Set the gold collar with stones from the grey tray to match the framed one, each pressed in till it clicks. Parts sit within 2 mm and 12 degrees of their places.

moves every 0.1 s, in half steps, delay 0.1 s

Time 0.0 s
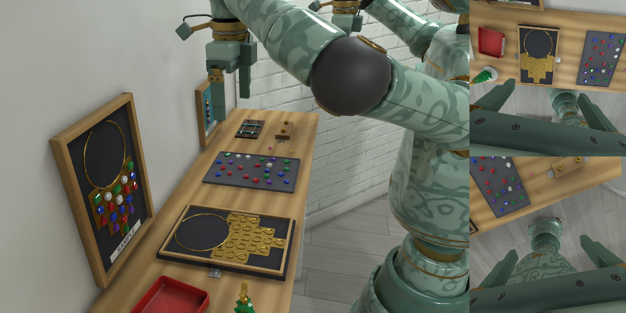C530 R572574495500600500539500592110e604535557 L500569414499600500539500592110e537538355

hold
B501496502
B504487506
R502500503 L502498503 B507474511
B511461515
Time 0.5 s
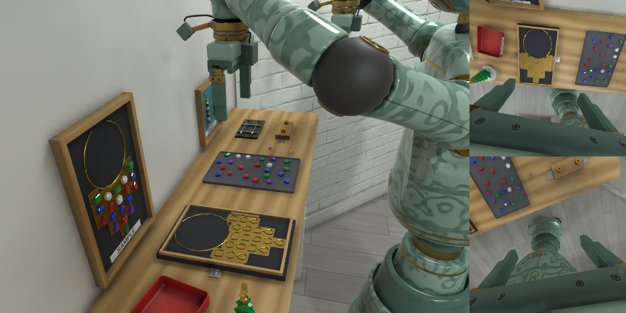C530 R571574500501600500537499593110e603535562 L502569418499600501537499593110e539538360

B514452519
B515446522
B516443524
B517442524
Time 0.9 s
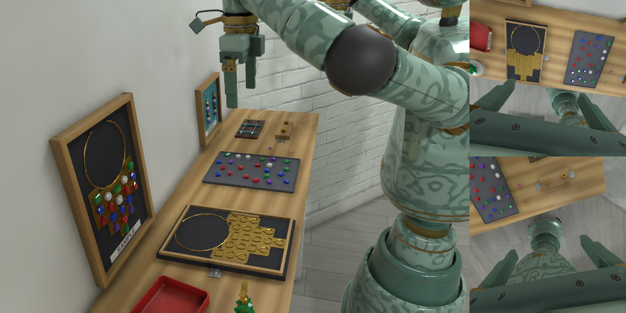C530 R571574519500600500531500595110e597535583 L506569432499600501532500595110e547538377

B516446523
B514452520
B511461516
B508473511
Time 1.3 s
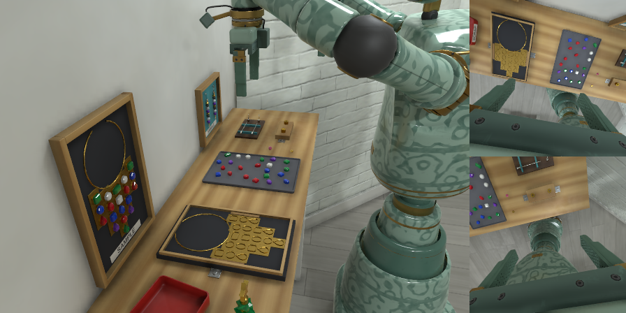C530 R568574537500600500525500597110e591535603 L509569447499600500526500597110e554538394

B504486506
hold
hold
hold
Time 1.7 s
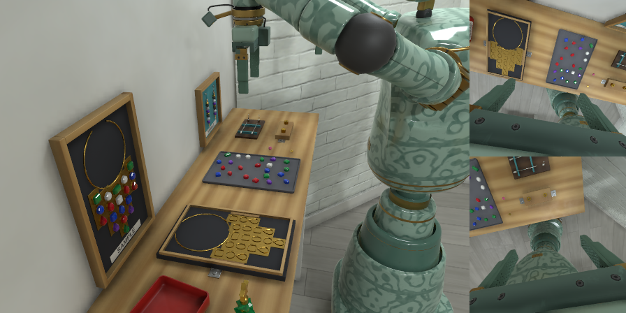C530 R567574539500600500524500597110e590535606 L509569449499600500525500597110e554538397

hold
hold
L501504502
L501524513497502499500
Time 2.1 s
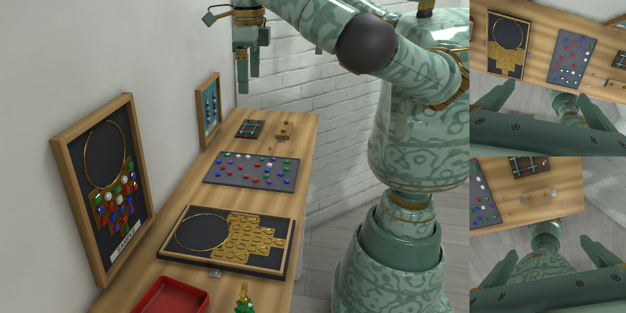C530 R568574540500600500524500597110e590535606 L509570449499600500525500597110e554538397

L504560536494506499500
L510598560492512498500
L522626576493516500500
L538636582498520501500
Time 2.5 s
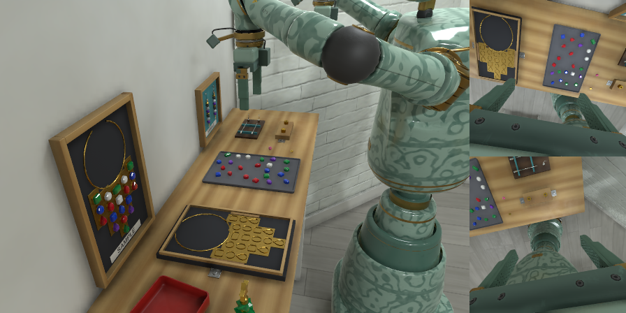C530 R567574540500600500524500597110e590535606 L512590461500600495532505594110e547546402

L550628582504524500500
L554606574509522499500
L547576555509518499500
L531540530507510500500
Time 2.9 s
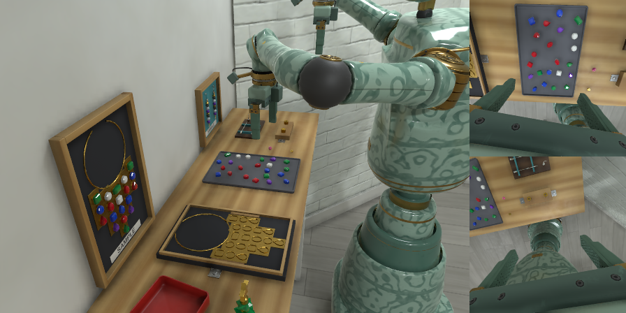C530 R567574540500600500524500597110e590535606 L523614477500600499548501588110e541558407

hold
L503500501
hold
hold
L493504504500514500460
